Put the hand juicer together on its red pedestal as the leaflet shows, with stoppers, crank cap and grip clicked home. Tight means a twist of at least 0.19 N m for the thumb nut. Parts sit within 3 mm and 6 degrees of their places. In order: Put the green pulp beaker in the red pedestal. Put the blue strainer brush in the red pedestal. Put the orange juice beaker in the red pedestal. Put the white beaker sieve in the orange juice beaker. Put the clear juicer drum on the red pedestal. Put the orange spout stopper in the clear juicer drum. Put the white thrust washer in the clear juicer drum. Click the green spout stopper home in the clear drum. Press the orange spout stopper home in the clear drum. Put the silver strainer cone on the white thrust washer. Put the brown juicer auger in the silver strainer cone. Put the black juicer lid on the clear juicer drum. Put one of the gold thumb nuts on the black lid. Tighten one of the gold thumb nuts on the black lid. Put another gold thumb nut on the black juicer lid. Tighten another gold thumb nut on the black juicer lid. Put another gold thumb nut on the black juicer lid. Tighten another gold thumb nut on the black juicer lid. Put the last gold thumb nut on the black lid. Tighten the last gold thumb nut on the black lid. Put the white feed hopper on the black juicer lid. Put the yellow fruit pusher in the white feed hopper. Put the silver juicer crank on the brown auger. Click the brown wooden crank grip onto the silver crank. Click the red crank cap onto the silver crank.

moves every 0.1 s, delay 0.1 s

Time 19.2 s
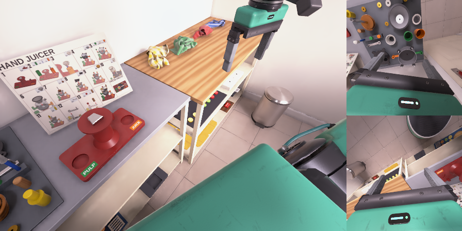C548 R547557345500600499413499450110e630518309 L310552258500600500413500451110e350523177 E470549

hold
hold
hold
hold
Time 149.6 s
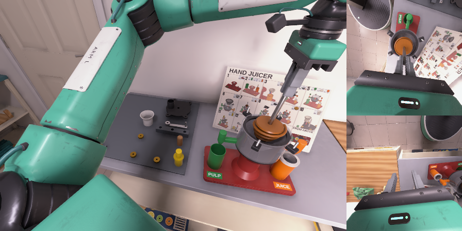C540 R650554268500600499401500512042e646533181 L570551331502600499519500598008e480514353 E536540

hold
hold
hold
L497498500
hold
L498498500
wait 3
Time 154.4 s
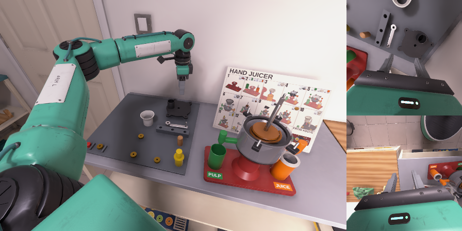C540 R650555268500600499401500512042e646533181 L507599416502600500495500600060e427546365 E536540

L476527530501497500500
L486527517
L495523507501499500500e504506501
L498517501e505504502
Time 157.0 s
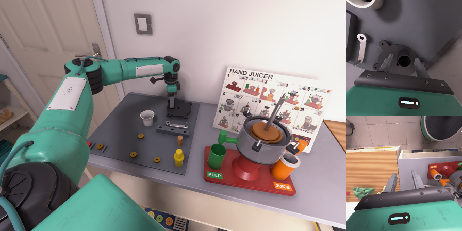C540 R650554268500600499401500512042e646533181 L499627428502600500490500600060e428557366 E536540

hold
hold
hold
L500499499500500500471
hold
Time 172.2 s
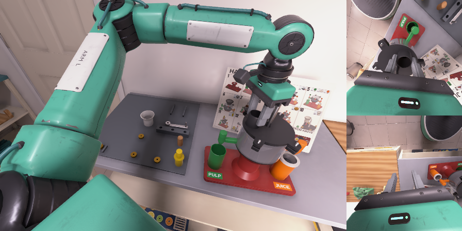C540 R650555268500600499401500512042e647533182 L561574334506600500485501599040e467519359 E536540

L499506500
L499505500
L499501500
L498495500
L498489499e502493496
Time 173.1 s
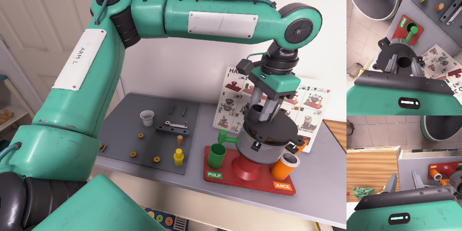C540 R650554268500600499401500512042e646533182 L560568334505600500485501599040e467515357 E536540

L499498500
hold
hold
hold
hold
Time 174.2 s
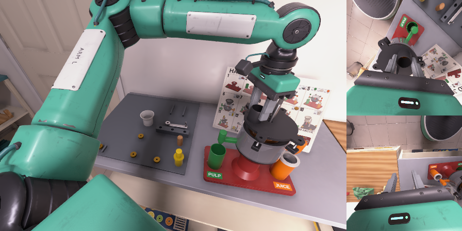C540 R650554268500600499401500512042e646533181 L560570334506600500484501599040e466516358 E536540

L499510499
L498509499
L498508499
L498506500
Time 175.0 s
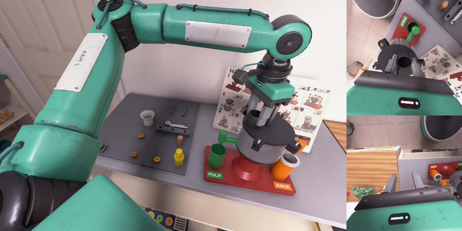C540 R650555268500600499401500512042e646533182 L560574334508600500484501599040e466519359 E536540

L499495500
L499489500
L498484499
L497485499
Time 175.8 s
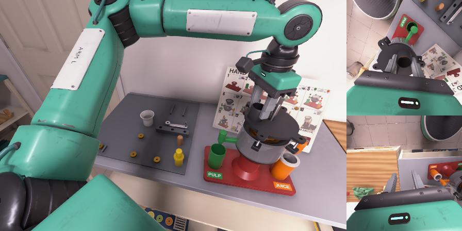C540 R650554268500600499401500512042e646533181 L560568334506600500484501599040e466516357 E536540

hold
hold
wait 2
L498500499500496499500
L498501497500492499500
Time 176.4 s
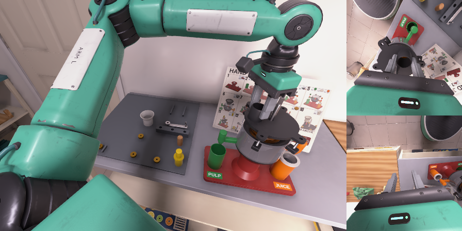C540 R650554268500600499401500512042e646533181 L560568334506600500484501599040e466516357 E536540

L499501497500493499500
L499502498500496500500
L499502499
L499502500
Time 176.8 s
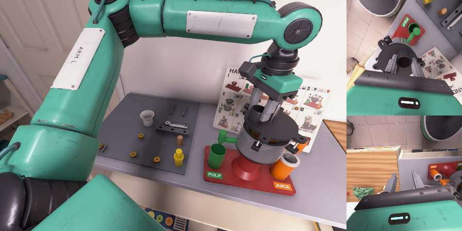C540 R650554268500600499401500512042e646533181 L560569333506600501475501597040e466515357 E536540

L498501500
hold
hold
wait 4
L499500500500500500510
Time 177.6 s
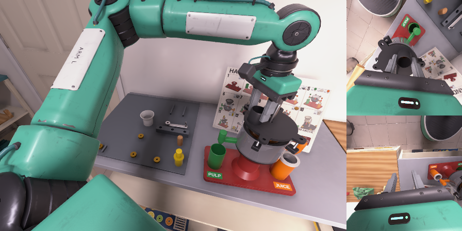C540 R650555268500600499401500512042e646533181 L560570333507600501475501597040e466516357 E536540

L499500500500500500509
hold
hold
L498499499501500497500
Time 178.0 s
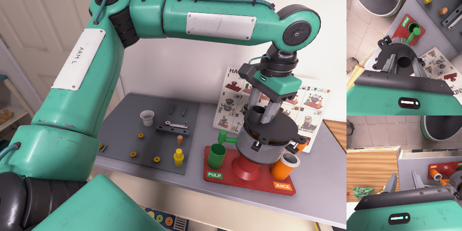C540 R650555268500600499401500512042e646533181 L560570333507600501475501597049e466516357 E536540

L498499499502500493500
L499499500502500490500e486500502
L499499500502500490500
L499499500502500493500
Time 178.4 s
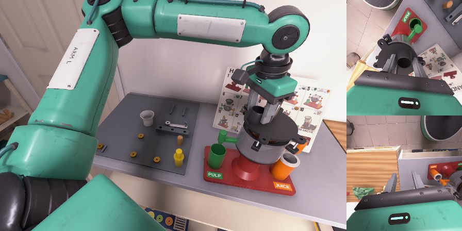C540 R650555268500600499401500512042e646533181 L560570333519598504475501597049e460516358 E536540

hold
hold
hold
hold
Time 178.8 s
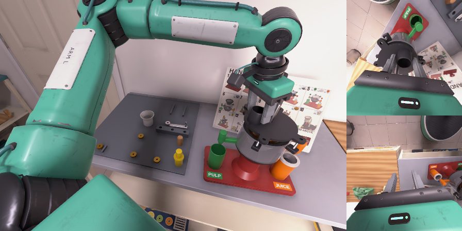C540 R650555268500600499401500512042e646533181 L560570333521598504475501597049e459516358 E536540

hold
L498499499500500500482
hold
hold
L499499500
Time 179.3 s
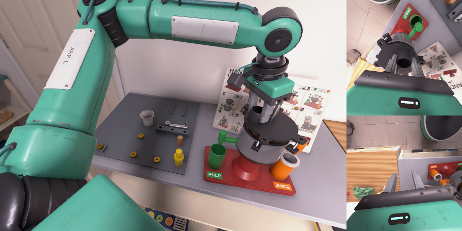C540 R650555268500600499401500512042e646533181 L560570333521598504475501597040e459516358 E536540

L499498500
L499496500500501499500
L499495501500504499500
L498496502500508500500
L498498502500507500500
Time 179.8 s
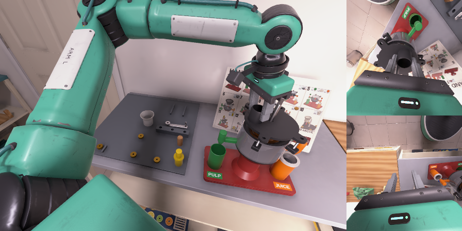C540 R650555268500600499401500512042e646533181 L560569333522598504480501598040e459516359 E536540

hold
L499498500500501499500
L499498499
hold
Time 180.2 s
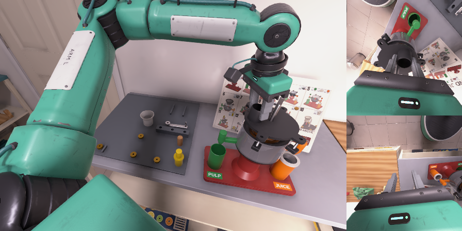C540 R650555268500600499401500512042e646533181 L560569334522597502485501599040e459517359 E536540

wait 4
L498500500500500500500
L498502500500500501500
L499504500
L499506500
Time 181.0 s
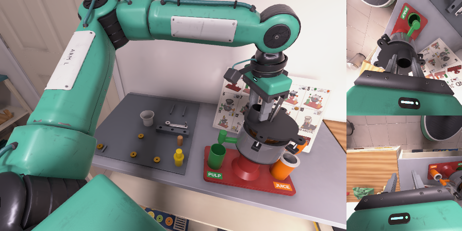C540 R650555268500600499401500512042e646533181 L560570334521598502485501599040e459518359 E536540

L499508500
L498509500
L498509499
L498508499
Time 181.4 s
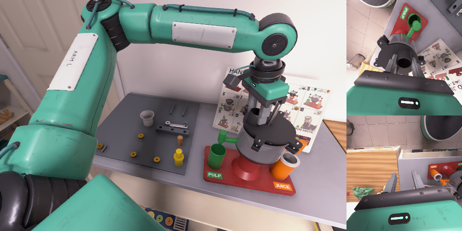C540 R650555268500600499401500512042e646533181 L560573334521598502485501599040e459519360 E536540

L499505499
L499501500
hold
hold
L499501500500500500514
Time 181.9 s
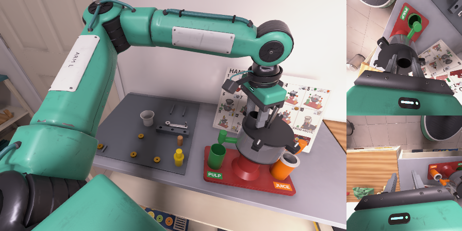C540 R650555268500600499401500512042e646533182 L561576334521598502485501599040e460520361 E536540

hold
hold
hold
L498493499
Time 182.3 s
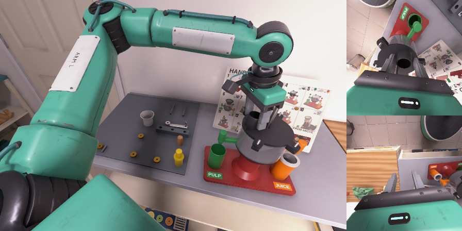C540 R650555268500600499401500512042e646533181 L561576334521598502485501599054e460521360 E536540

L498482500e499491496
L491479501
L477483502
L463497505
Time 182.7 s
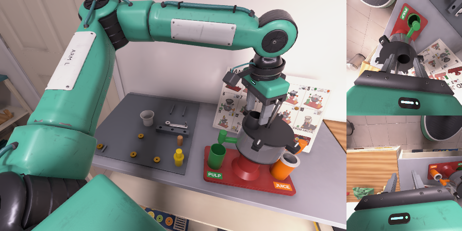C540 R650555268500600499401500512042e646533181 L559570334521598503485501599054e458518359 E536540

L452514507
L446526507500499500500e451518503
L446529507500496501500e450518500
L447527506499492502500e451521498
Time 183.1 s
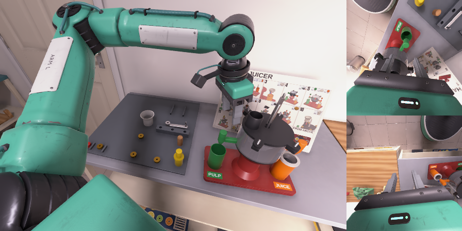C540 R650554268500600499401500512042e646533181 L540575337521598503484501599054e438523361 E536540

L446528506499488503500e452522495
L445529507499485504500e453521491
L445528507498484504500e454523488
L445528506498484504500e454526485
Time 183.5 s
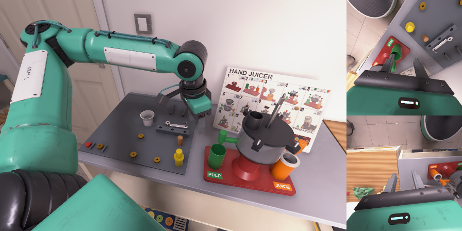C540 R650555268500600499401500512042e646533181 L517588341517598505467501595054e416532359 E536540

L446527506498485504500e455526481
L446528506498485504500
L446528506498484504500
L447528506498484504500
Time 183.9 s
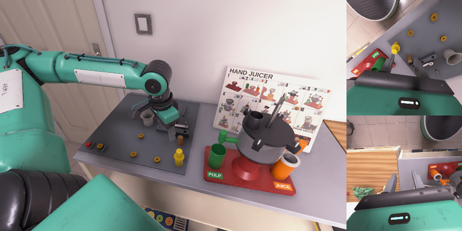C540 R650554268500600499401500512042e647533182 L493601345511599505446502584054e394545350 E536540

L447527506498485504500
L449528505497485504500
L453530505497485503500
L464530504498487503500
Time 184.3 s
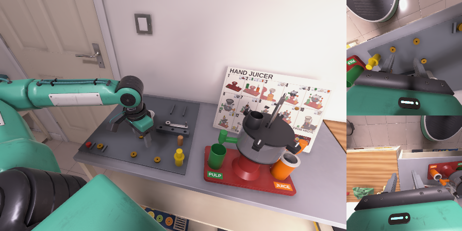C540 R650554268500600499401500512042e647533182 L467616348504600502425502566054e371562330 E536540

L479528502499491502500
L492522501500495501500
L498516500
L500510499500499500500
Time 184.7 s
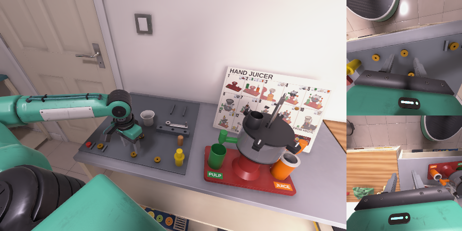C540 R650554268500600499401500512042e647533182 L459627350502600501418501557054e368564325 E536540

L500506499
hold
hold
L500499499
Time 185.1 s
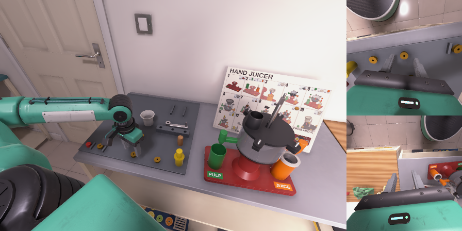C540 R650554268500600499401501512042e647533182 L459630350502600500417501556054e369564326 E536540

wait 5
L501500500
hold
L500499499
hold
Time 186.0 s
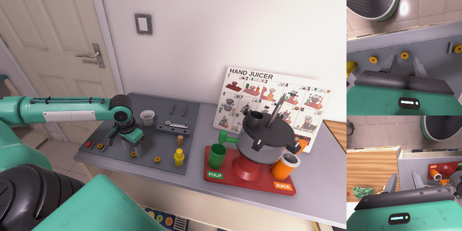C540 R650554268500600499401501512042e647533182 L460630350502600500417501556054e369563326 E536540

L499500499500500500490
L499507499
L499514499
L499514499500500501500
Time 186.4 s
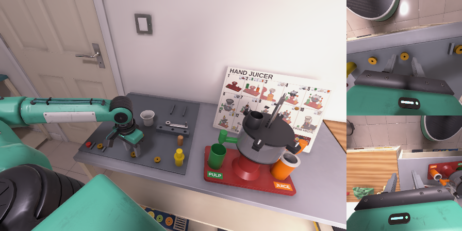C540 R650554268500600499401501512042e647533182 L459632350502600500417501556044e369563326 E536540

L499510499
L499507499
L500504499
L500501499
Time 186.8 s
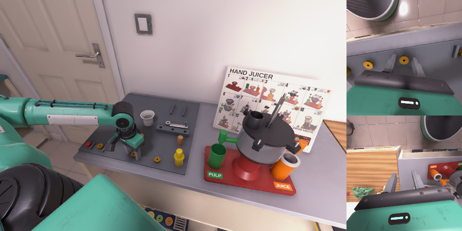C540 R650554268500600499401501512042e647533182 L459637350501600500417501556044e370563328 E536540

hold
hold
L499499499501500500472
hold
L500499499
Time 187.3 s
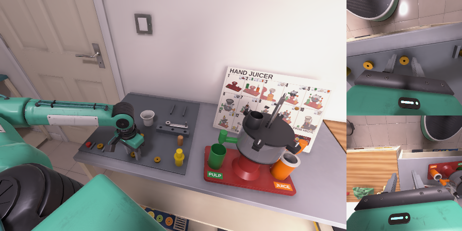C540 R650554268500600499401501512042e647533182 L459637350501600501417500556032e370563328 E536540

hold
L500493499
L499483499500499500500
L500470500500497500500
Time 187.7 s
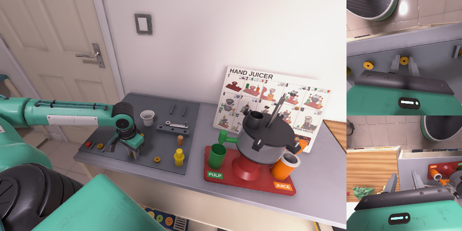C540 R650554268500600499401501512042e647533182 L459636349501600501417500556024e370563327 E536540

L500456499499493500500
L508449499499490500500
L521450499500489500500
L536456499500489501500
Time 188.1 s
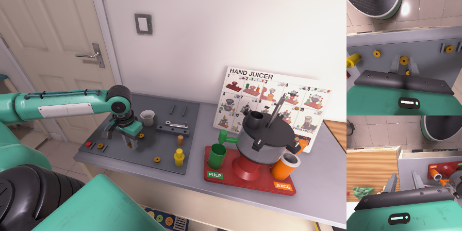C540 R650554268500600499401501512042e647533182 L461619350501600500412501548024e370563327 E536540

L547465499500489501500e542470547
L554471499500489500500e551465547
L555473498500489499500e553464540
L555474498500489499500e556468535
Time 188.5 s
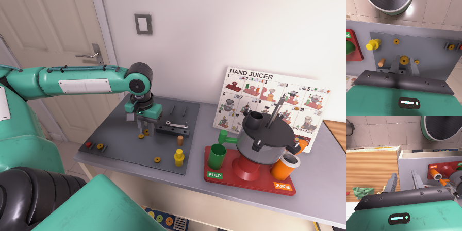C540 R650555268500600499401501512042e647533182 L480603349500600500405500532024e387551345 E536540

L555474498500489499500e556469529
L554474498500489499500
L555473499500489499500
L555473499500489499500
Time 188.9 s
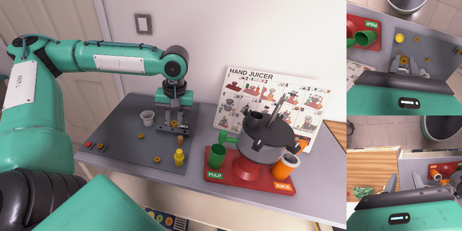C540 R650554268500600499401501512042e646533181 L504591348500600500401500516024e411536358 E536540

L554474499500489499500
L554474498500489499500e556476504
L554474498500489499500e556476500
L555473499501489499500e556480497
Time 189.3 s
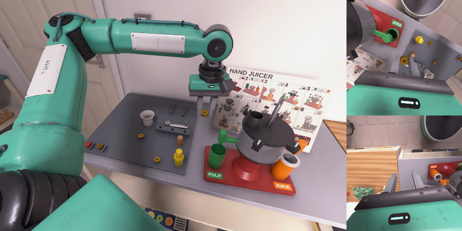C540 R650554268500600499401501512042e646533181 L529579347501600499400501498024e436526362 E536540

L554473499501490499500e556483494
L555474499500493499500e556485491
L554474499e555488488
L554473499e556490485
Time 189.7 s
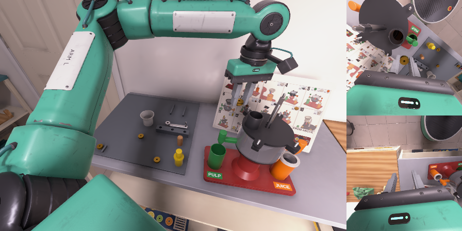C540 R650555268500600499401500512042e646533181 L554568346501600499401501484024e460517359 E536540

L554474499e557492482
L551487499e554499482
L545507500
L531523501
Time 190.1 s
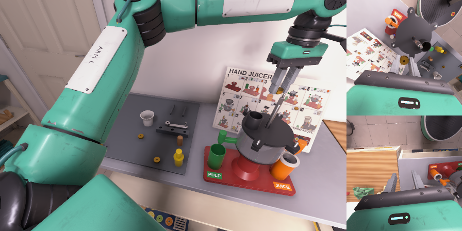C540 R650555268500600499401500512042e646533181 L578558344501600498401501484024e484514351 E536540

L513529501
L501526501
L497518501
L498510500
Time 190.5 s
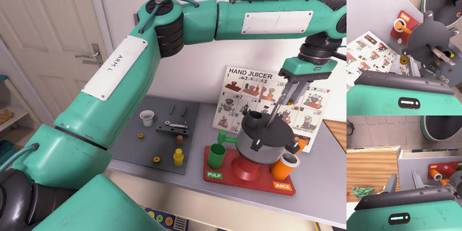C540 R650555268500600499401500512042e646533181 L587570344502600499401501484024e492521351 E536540

L498506500
L498503500
L498501500
hold
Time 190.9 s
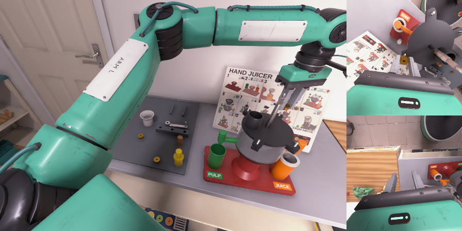C540 R650555268500600499401500512042e646533181 L587573345502600499401501484024e492522351 E536540

hold
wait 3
L497499500
hold
hold
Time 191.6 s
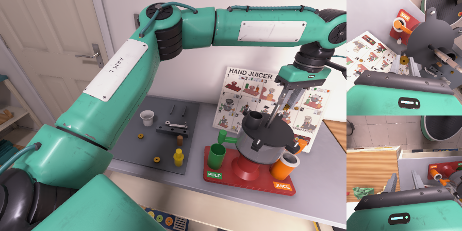C540 R650555268500600499401500512042e646533181 L587573345502600499401502484024e492522351 E536540

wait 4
L499502499500500501500
L498505498e504500498
L498504498
L499501499500496499500
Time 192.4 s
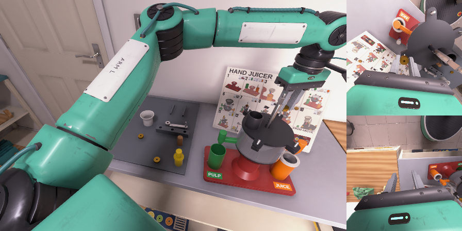C540 R650555268500600499401500512042e646533181 L587575344500600499401500484024e493521351 E536540

L499503500500476500500
L498504501501455500500e503495496
L499503500501445500500e503491494
L499502499500447500500
